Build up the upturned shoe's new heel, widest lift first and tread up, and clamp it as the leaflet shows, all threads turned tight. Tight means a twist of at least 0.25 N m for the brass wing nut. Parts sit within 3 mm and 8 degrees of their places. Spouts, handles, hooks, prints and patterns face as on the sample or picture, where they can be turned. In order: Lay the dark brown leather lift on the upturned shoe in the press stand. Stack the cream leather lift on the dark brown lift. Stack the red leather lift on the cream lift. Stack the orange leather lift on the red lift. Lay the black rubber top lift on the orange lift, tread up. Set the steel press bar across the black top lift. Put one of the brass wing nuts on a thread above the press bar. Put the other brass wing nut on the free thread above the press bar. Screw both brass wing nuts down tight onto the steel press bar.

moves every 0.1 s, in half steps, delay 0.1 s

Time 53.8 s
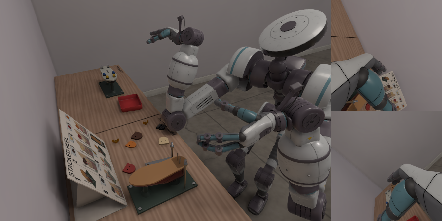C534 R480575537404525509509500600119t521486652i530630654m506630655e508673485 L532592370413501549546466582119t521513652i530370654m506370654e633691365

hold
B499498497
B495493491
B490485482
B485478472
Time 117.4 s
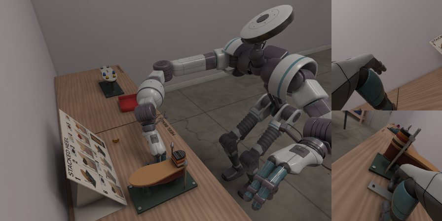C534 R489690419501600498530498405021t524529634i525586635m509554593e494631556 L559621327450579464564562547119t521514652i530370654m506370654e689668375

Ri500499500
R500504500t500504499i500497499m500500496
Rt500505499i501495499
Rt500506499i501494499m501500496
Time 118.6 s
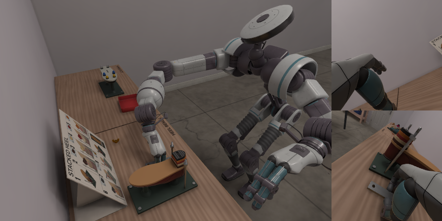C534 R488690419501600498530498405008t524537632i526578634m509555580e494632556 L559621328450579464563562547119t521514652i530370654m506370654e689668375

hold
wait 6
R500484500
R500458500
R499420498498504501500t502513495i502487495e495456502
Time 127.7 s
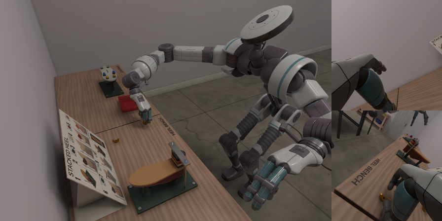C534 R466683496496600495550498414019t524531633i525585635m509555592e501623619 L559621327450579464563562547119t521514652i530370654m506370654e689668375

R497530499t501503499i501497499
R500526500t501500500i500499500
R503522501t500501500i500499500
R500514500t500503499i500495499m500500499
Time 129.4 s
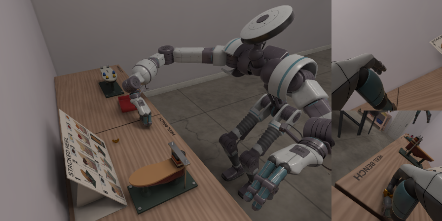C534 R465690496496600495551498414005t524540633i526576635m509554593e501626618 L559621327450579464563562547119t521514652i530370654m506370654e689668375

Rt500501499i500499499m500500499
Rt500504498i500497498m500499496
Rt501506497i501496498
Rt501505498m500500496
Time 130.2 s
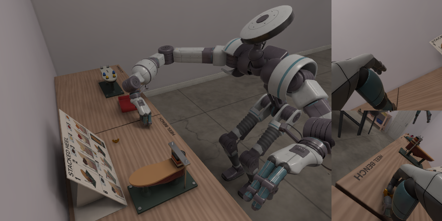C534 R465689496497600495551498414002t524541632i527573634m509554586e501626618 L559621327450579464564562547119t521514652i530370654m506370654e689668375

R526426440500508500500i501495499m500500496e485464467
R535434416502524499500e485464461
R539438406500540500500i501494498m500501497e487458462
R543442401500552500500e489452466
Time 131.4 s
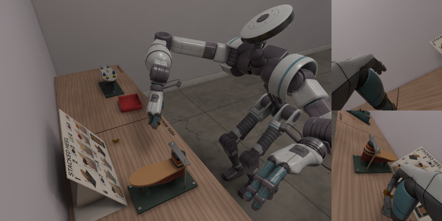C534 R487655446495600500467499406002t524541632i527572635m509555579e495594586 L559621328451579463564561547119t521514652i530370654m506370654e689668375

R542452400499560503500e519438366
R542452400501560502500e527446356
R542454398501556502500e538448351
R541462400501542502500e541460367
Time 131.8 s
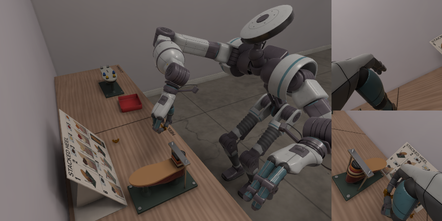C534 R494646429496600502435499424002t524541632i527572635m509555579e498582559 L559621327451579463564561547119t521514652i530370654m506370654e689668375

R538470410499526503500e539474388
R527492437499512503500
R514514467
R502520490
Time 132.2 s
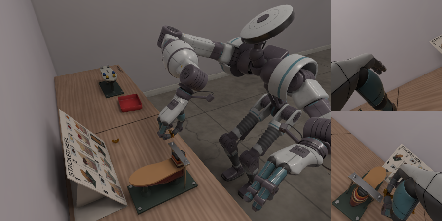C534 R503639408496600503417498444002t524542632i527572635m509555579e505576536 L559621327451579464564561547119t521514652i530370654m506370654e689668375

R499512498500500500500
hold
hold
hold
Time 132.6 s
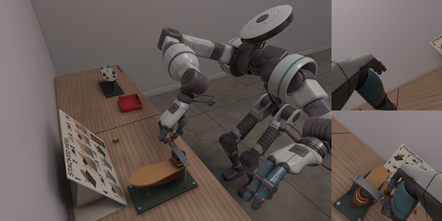C534 R503642407496600503417498445002t524542632i527572635m509555579e506578534 L559621328450579464564562547119t521514652i530370654m506370654e689668375

Rt501505499i501494497m500501500
R498500501498498501500
R498502501495492502500
R498504501493486503500
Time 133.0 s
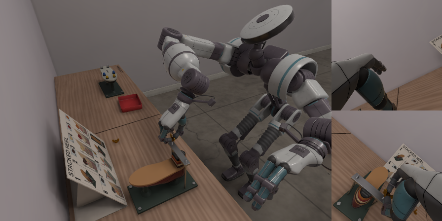C534 R503642407496600503417498445002t524541633i527572635m509556579e505578534 L559621327450579464564562547119t521514652i530370654m506370654e689668375

R498506501491484504500
R498506501493486503500
R500510500496492502500
R498510501e497502508
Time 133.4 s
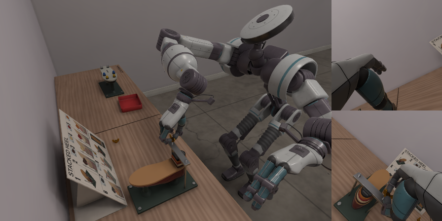C534 R503643407493600497423492437003t525541633i527572635m509556579e503580539 L559621328450579464564562547119t521514652i530370654m506370654e689668375

R500512500
R500512500
R500514500
R500514500
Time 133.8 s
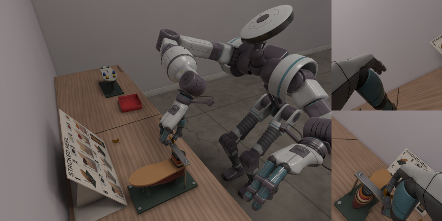C534 R503645407492600497424492436003t525541633i527572635m509556579e503581539 L559621327450579464563562547119t521514652i530370654m506370654e689668375

R500510500
hold
R500500500
hold
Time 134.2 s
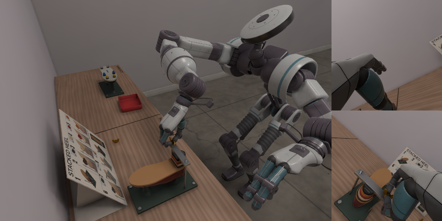C534 R503647407492600497424492436002t525541633i527572635m509556579e502582539 L559621328450579464564562547119t521514652i530370654m506370654e689668375

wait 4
R502500499t500503499i500496499
R502498499t500501500i500499500
R500498500t500499500i500501500
R500498500
R500496500t500499500i500501499
Rt500499499
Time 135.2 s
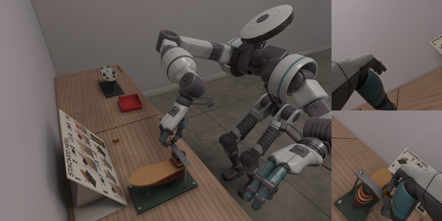C534 R503646407492600497424492436005t525540633i527574636m509556579e502582539 L559621327450579464564562547119t521514652i530370654m506370654e689668375

R500496500t500495500i500504499
R498494501t500494500i499506500m500499506
R492482506t500496500m500500507
R480474514500498500500t500499500m500500507
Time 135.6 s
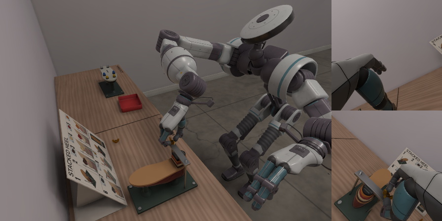C534 R503646407492600497424492436011t524536633i527578635m509556580e502582539 L559621327450579464564562547119t521514652i530370654m506370654e689668375

R453490532500494500500t500501500m500500507
R426514551500486500500m500499506e476520572
R408534564501470497500m500499505e470536588
R405540563501458497500e469550597
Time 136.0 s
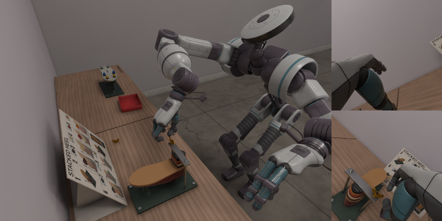C534 R494644413492600497427492432012t524535633i526580635m509555590e500583548 L559621327450579464563562547119t521514652i530370654m506370654e689668375

R405544563502452499500e474556593
R407546562502450499500e478562582
R409544561502448499500e483564569
R411542560502450499500e488562556
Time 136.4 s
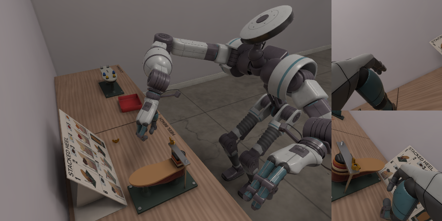C534 R475653425494600497453494412012t524535633i526580635m509554592e494594566 L559621328450579464564562547119t521514652i530370654m506370654e689668375

R411546560502452499500e490570542
R412542557502452499500e493568523
R410546558503450501500e495570509
R410544558503448503500e498566490
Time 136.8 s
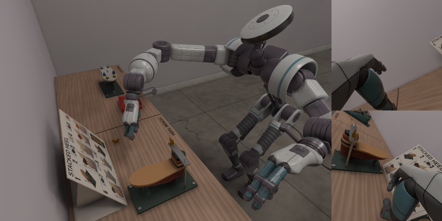C534 R459660436496600496481495402012t524535633i526580635m509554592e492607575 L559621328450579464563562547119t521514652i530370654m506370654e689668375

R409550561503450503500e498562477
R411550560503452501500e502554462
R419554554503466501500e501540458
R432552544501480502500e502528466
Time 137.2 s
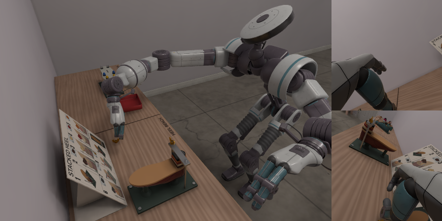C534 R438671450496600496521497402012t524535633i526581635m509554592e492620571 L559621328450579464564561547119t521514652i530370654m506370654e689668375

R456550529
R480542514
R496526502
R500512500503500501500
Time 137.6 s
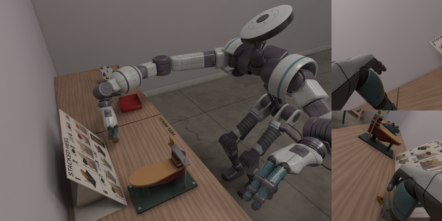C534 R428681457497600495530496405012t524535633i526581635m509554592e492626566 L559621328450579464564562547119t521514652i530370654m506370654e689668375

hold
hold
R499510503501500502500
R499520503501498502500
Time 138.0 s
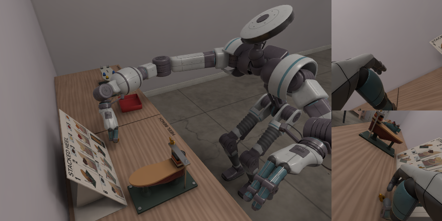C534 R428683457496600496530497405012t524535633i526581635m509554592e493627566 L559621327450579464564562547119t521514652i530370654m506370654e689668375

R499528503
R500526500
R500522500
R500516500
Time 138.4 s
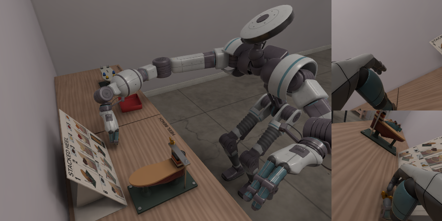C534 R428688457496600497531498405012t524535633i526581635m509554592e493629566 L559621327450579464564562547119t521514652i530370654m506370654e689668375

R500512500
R500510500
hold
hold
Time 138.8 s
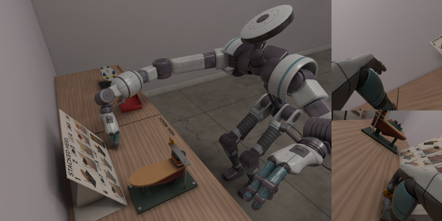C534 R428690457496600496531498405012t524535633i526580635m509554592e493631565 L559621327450579464564562547119t521514652i530370654m506370654e689668375

R500502500t500503501i500497501
R500500500t500505500i501496501
hold
Ri501495500
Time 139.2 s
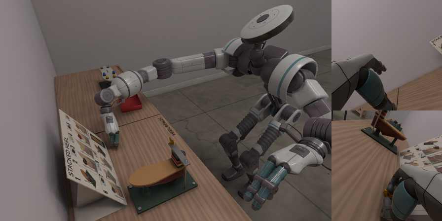C534 R428690457496600496531498405007t524539633i527577635m509554592e493631565 L559621327450579464563562547119t521514652i530370654m506370654e689668375

Rt500502500i500495500
Ri500495500
Rt500499499i500500499
Rt500502498i500498498m500500498
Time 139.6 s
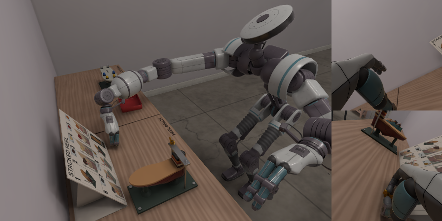C534 R428690457496600496531498405004t524540634i527573636m509554592e493631565 L559621327450579464563562547119t521514652i530370654m506370654e689668375

Rt501505497i501496497m500499496
hold
R500496500t500505499i501495499m500500496
R500476500m500500496
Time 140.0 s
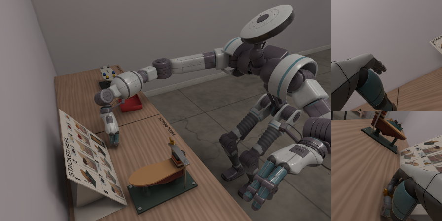C534 R428690457496600497531498405002t525541632i527573634m509554589e493631565 L559621327450579464564562547119t521514652i530370654m506370654e689668375

R502452499t500505499m500500496e495468504
R509424491500502500500i501494498m500500496
R520408482500504500500t501506498m500500496
R544406462500514500500
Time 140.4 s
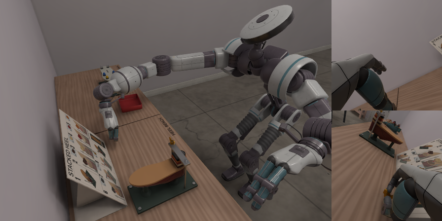C534 R429679456495600496530498405002t524541633i527572635m509554583e492625566 L559621327450579464564562547119t521514652i530370654m506370654e689668375

R564418447500522500500i501494497m500501497e499448522
R578432434500532500500e500444520
R581442431500538500500e500442511
R586454428497540499500t500506498m500501498e501442502
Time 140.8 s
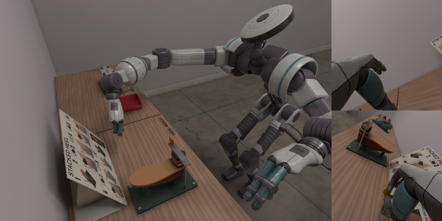C534 R442663445495600498512499401002t525542633i527572635m509555580e492615570 L559621327450579464563562547119t521514652i530370654m506370654e689668376

R587458426497542499500
R589456425497542499500
R589458425500542500500
R588458423500540500500e515426447 Le500500500
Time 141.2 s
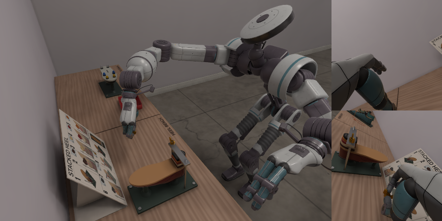C534 R460654430494600499482498402002t524542633i527572635m509556578e493602568 L559621327450579464564562547119t521514652i530370654m506370654e689668375

R586458424498540501500e521424435
R586458424498542501500e527426429
R587460426500542500500e532434420
R589456425500542500500e538440408
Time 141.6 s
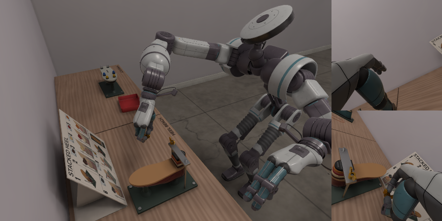C534 R478645414494600501455498411002t524542633i527572635m509556578e497587555 L559621327450579463564562547119t521514652i530370654m506370654e689668375

R587460426500542500500e545442405
R586460424500542500500e553444399
R586460424500540500500e560450394
R590466422501538502500e565462392
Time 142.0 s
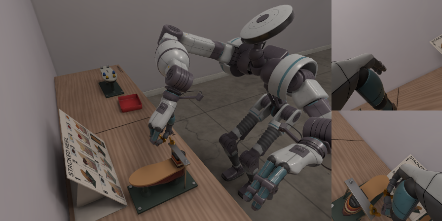C534 R496637399495600502430498428002t524542633i527572635m509556578e506575536 L559621327451579463564561547119t521514652i530370654m506370654e689668375

R588476423501532502500e569470394
R576504435501522502500
R556530453500512500500e527524439
R527544477e496554467
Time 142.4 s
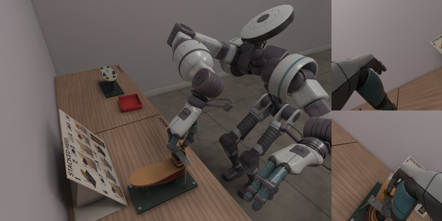C534 R512634386495600504418498443002t524542633i527572635m509556578e519569514 L559621327451579464564561547119t521514652i530370654m506370654e689668375

R506544493e482558489
R498526501498500501500e485538496
hold
hold
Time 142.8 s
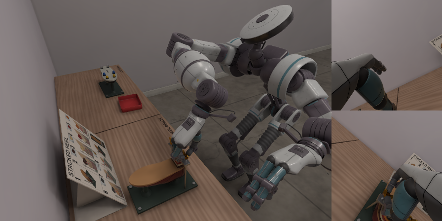C534 R515642383496600503417498445002t524542633i527572635m509556578e517579510 L558621328450579464564561547119t521514652i530370654m506370654e689668375

hold
R500504500500498500500
R498506501498492501500
R498510501499484503500
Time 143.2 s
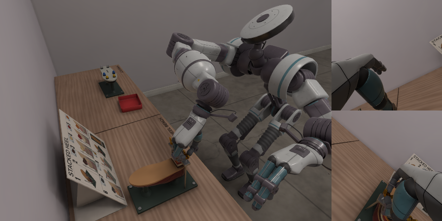C534 R515642383495600503417498444002t524542633i527572635m509556578e517579510 L559621327450579464564562547119t521514652i530370654m506370654e689668375

R500510500499482503500
R500512500498490501500
R500512500
R500514500
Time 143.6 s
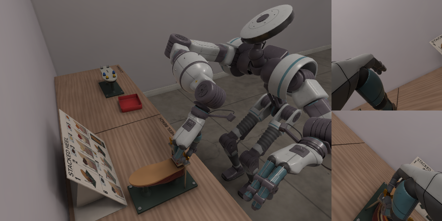C534 R515644383493600501423496437002t524542633i527572635m509556578e515581513 L559621328450579464564562547119t521514652i530370654m506370654e689668375

R500512500
R500512500
R500512500
R500510500
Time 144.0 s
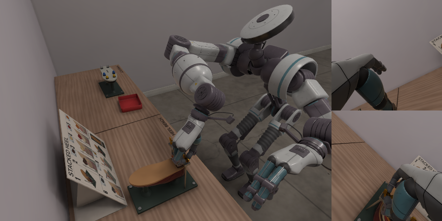C534 R515647383494600501423496437002t524542633i527572635m509556578e514583513 L559621327450579464564562547119t521514652i530370654m506370654e689668375

R500500500
hold
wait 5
Lt508495502i500496499m500499500
Lt545468501i502482492m500489498
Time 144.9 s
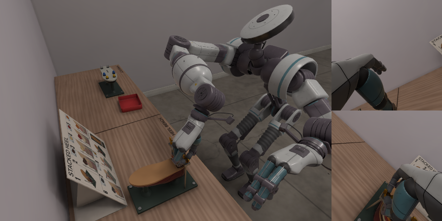C534 R515647383494600501423496437002t524542633i527572635m509556578e514583513 L559621327450579464564562547119t521514652i530370654m506370654e689668375

Lt571431484i504470484m500472494
Lt562401459i506464475m500451479
Lt514395442i506470474m501456475
Lt479423454m501478485
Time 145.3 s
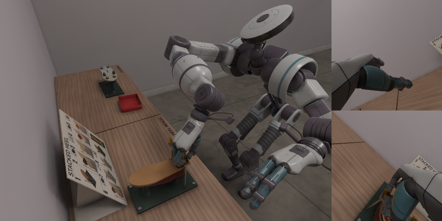C534 R515647383494600501423496437002t524542633i527572635m509556578e514583513 L559621327450579464563562547099t583467647i533348643m506349651e689668375

Lt477463477i501493493m500490490
Lt488490495i499500500m500497497
Lt496510509i491529521m499523515
Lt491527516i488570532m499590523
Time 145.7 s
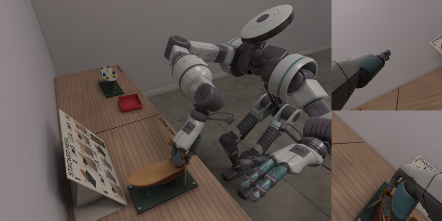C534 R515647383494600501423496437002t524542633i527572635m509556578e514583513 L559621327450579464563562547034t578375593i536329627m506313628e689668375

Lt478543514i492595522m501623482
Lt463553500i498573506m503597446
Lt467543494i500539497m502542446
Lt479526492
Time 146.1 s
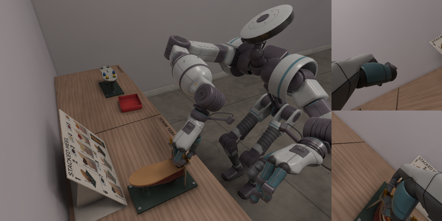C534 R515647383494600501423496437002t524542633i527572635m509556578e514583513 L559621327450579464564562547000t554416609i525422658m507438619e689668375

Lt488511493i500504499m501501493
Rt501505499 Lt494503496i501504499
Rt500502500i500497499 L499486503500502500500t497502498m500500498
R502500499t500500499i500499500 L496464506500504500500t498501499i500503499m500500499
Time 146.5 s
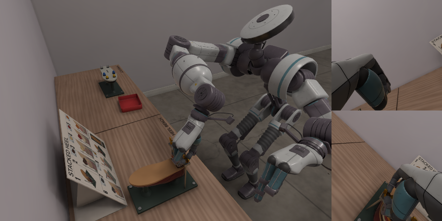C534 R515647383494600501423496437002t524541633i527572635m509556578e514583513 L559621327450579464564562547000t532444601i525435655m509446594e689668375

R503498501t500500499i500501500 L479462527501514497500
R501498502t500499500 L456480557504526494500i500503499
R500498500t500499500i500501499 L437506583505538491500
R500498500t500498500i500501499 L428520594505544491500e463482486
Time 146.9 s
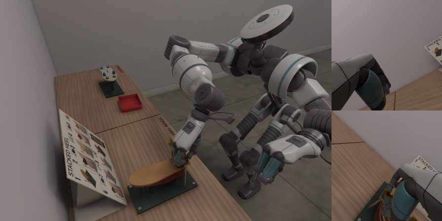C534 R515646383494600501423496437004t524540633i527574636m509556578e514583513 L554615333449580469569560541000t530445600i526439654m509446593e688661372

R500496500t500495500i499506499m500500502 L425530597504548489500i500502499e451498489
Ri499507499m500499507 L425534597504548489500e441506491
R498486501t500497500i499505500m500498509 L425536596504548489500i500500501e427512494
R498470505m500498509 L425538596504548489500i500501500e416520499
